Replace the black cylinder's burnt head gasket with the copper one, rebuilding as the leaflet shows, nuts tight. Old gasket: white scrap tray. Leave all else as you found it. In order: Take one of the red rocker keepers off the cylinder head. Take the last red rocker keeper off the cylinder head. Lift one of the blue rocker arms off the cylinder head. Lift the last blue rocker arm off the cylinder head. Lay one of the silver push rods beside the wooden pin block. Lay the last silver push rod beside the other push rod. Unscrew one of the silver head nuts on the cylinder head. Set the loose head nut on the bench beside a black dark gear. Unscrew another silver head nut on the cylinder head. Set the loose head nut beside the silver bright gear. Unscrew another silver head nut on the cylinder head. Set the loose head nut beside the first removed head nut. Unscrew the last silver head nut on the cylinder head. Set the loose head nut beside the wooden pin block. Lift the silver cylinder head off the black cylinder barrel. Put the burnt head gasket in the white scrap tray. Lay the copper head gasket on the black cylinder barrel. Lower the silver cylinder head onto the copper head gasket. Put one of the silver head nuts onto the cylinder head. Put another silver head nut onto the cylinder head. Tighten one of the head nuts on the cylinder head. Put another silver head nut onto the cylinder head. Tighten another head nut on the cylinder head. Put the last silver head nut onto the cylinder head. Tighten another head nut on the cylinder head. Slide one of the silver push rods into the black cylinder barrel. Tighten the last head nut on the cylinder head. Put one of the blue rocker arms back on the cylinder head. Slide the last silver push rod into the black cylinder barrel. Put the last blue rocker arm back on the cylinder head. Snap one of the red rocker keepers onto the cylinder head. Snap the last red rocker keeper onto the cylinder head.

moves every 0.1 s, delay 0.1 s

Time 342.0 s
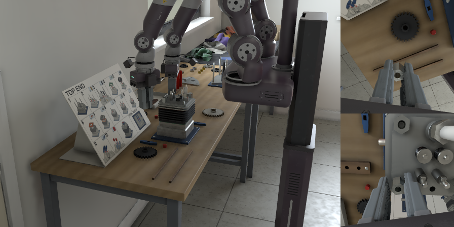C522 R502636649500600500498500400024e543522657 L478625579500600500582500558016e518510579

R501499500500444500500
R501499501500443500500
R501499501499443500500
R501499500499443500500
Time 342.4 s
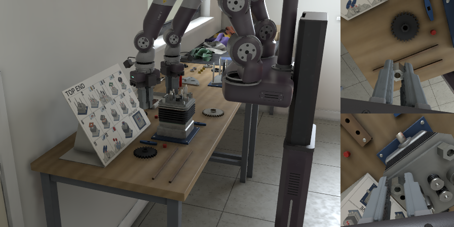C522 R502636649500600500574500433024e543522657 L478625579500600500582500558016e518510579

R501499501500443500500
R502499501500444501500
R502499500500444501500
R501499500500443500500
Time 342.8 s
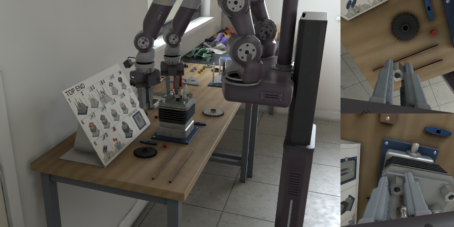C522 R502636649500600500599500513024e543522657 L478625579500600500582500558016e518510579

R501499501500443500500
R501499501499448500488
R501499501499472500500
R502500501500500501500
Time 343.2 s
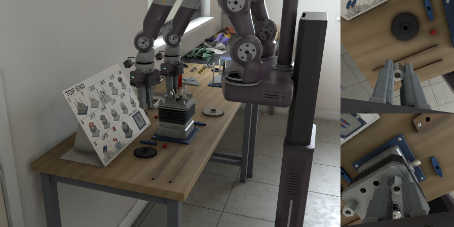C522 R502635649501600500562500579017e543522657 L478625579500600500582500558016e518510579

R502500501500527501500
R502500501500547500500
R502500501500556499500
R502500501500557499500
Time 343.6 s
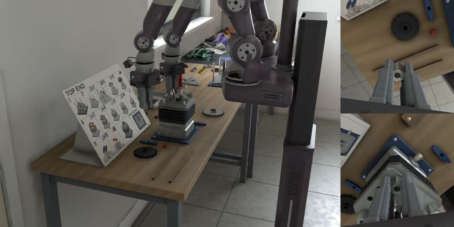C522 R502635649500600500591500542016e543522657 L478625579500600500582501558016e518510579

R502500501500556500500
R502500501500557499500
R502499501500557499500
R502499501500556500500
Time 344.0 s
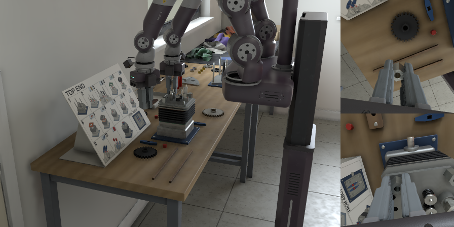C522 R502636649500600500591500458016e543522657 L478625579500600500582500558016e518510579

R502499501500556499500
R502499501500557499500
R502499501500557500500
R502499501500557499500
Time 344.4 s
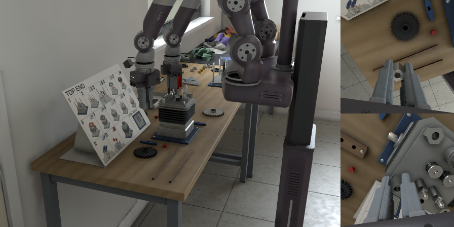C522 R502636649500600500527500404016e543522657 L478625579500600500582500558016e518510579

R502499501500556499500
R502499501500556500500
R502499501500557500500e502503501 Le499500500
R502499501500557499500
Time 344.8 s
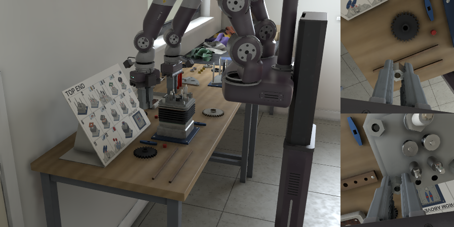C522 R502636649500600500445500416016e543522657 L478625579500600500582500558016e518510579

R502499502500556499500
R502499502500556499500
R502499502501557499500
R502499502501557499500
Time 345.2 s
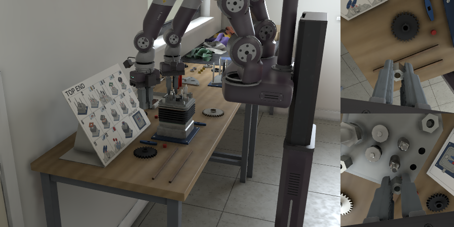C522 R502636649500600500401500487016e543523657 L478625579500600500582500558016e518510579

R502499502500557500500
R502499502500556500500
R502499502500556499500
R502499502500553499500
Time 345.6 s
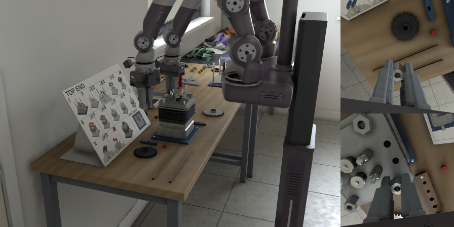C522 R502636649500600500426500567016e543523657 L478625579500600500582500558016e518510579

R502499502501533499500
R502499501501511500500
R502499501500502500500
hold
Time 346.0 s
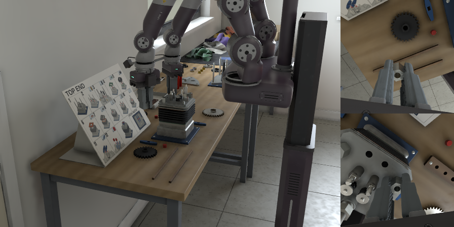C522 R502636649500600500458500591016e543523657 L478625579500600500582500558016e518510579

hold
R502499502500495500510
R502499502500488500508
R502499501500470500500
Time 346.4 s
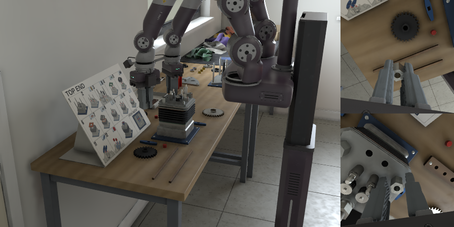C522 R502636649500600500454500589026e543523657 L478625579500600500582500558016e518510579

R501499500500453500500
R501499500500445500500
R501499500500443500500
R501499500499443500500
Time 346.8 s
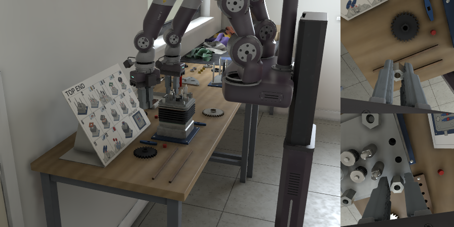C522 R502636649500600500407500538024e543523657 L478625579500600500582501558016e518510579

R502499501499444500500
R502499501500444500500
R501499501500443500500
R501499500499443500500
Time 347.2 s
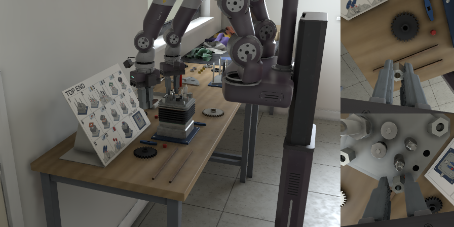C522 R502636649500600500411500455024e543522657 L478625579500600500582501558016e518510579

R501499500499444500500
R501500501500444500500
R501500501500443501500
R501499500500443501500
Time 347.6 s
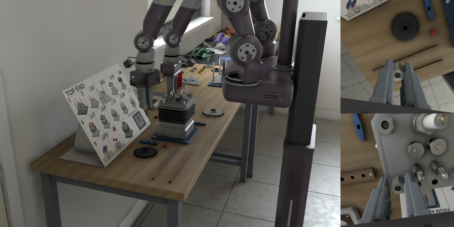C522 R502636649500600500476500403024e543523657 L478625579500600500582501558016e518510579

R502499500500443500500
R502499501500443500500
R501499501500444500500
R501499501500444500500
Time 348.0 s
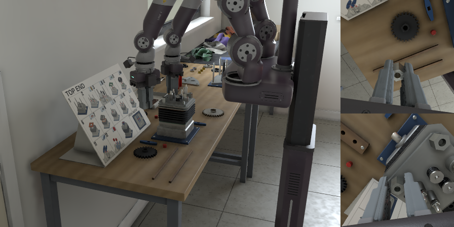C522 R502636649500600500559500419024e543522657 L478625579500600500582501558016e518510579

R501499500500443500500
R501499500499443500500
R501499501499444500500
R502499501500444501500
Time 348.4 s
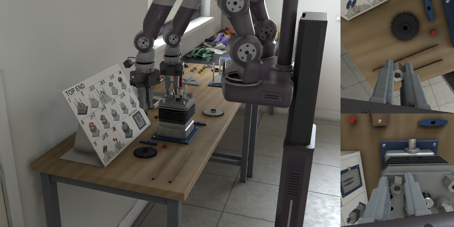C522 R502636649501600500600499491024e543522657 L478625579500600500582501558016e518510579

R502499501500443501500
R501500500500443500500
R501500500500448500488
R501499501500471500500
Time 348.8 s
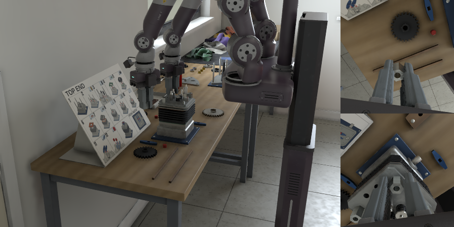C522 R502636649500600500572499569023e543523657 L478625579500600500582501558016e518510579

R502499501500499500500
R502499501500528500500
R502499501500548500500
R502499501500555500500
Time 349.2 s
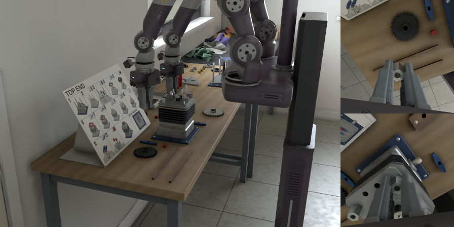C522 R502636649500600500580500560016e543523657 L478625579500600500582500558016e518510579

R502499501500556500500
R502499501500557500500
R502498501500557500500
R502498501500557500500
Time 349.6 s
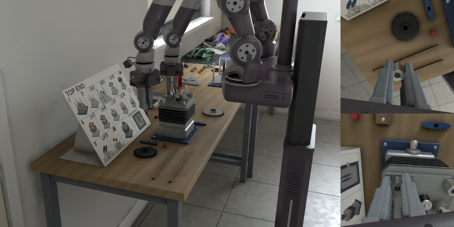C522 R502636649500600500598500478016e543522657 L478625579500600500582500558016e518510579

R502498501500557500500
R502498501500556499500
R502498501500556499500
R502498501500557499500
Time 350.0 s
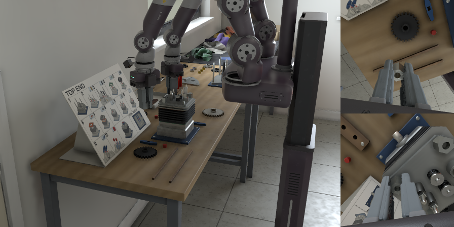C522 R502636649500600500547500412016e543522657 L478625579500600500582500558016e518510579

R502498501500557499500
R502498501500556499500
R502498501500556499500
R502498501500557499500
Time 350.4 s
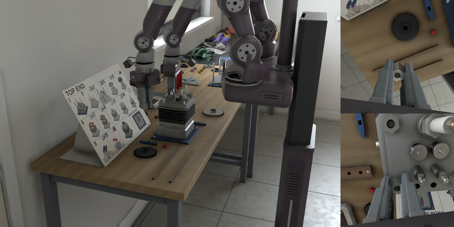C522 R502636649500600500464500407016e543522657 L478625579500600500582500558016e518510579

R502498501500557499500
R502498501500556500500
R502498501500556500500
R502498501500557500500
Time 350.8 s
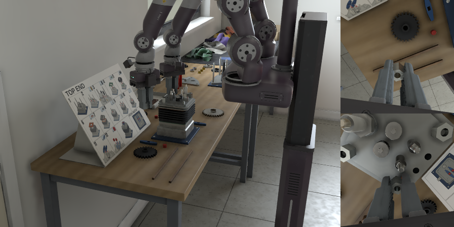C522 R502636649500600500406500466016e543522657 L478625579500600500582500558016e518510579

R502498501500557500500
R502498501500557499500
R502498501500557499500
R502498501501556500500
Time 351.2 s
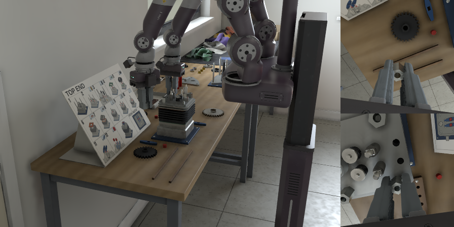C522 R502636649500600500413500550016e542522657 L478625579500600500582500558016e518510579

R502498501501552500500
R502498501500533499500
hold
hold
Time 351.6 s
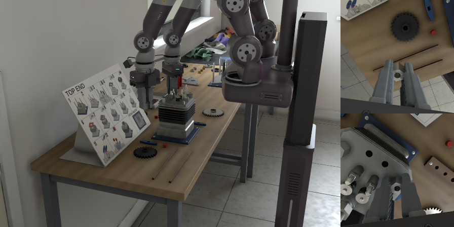C522 R502636649500600500458500591016e542522657 L478625579500600500582500558016e518510579

R502498501500500500500
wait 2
R502498501500496500510
R502498501500489500508
R501498501500471500500
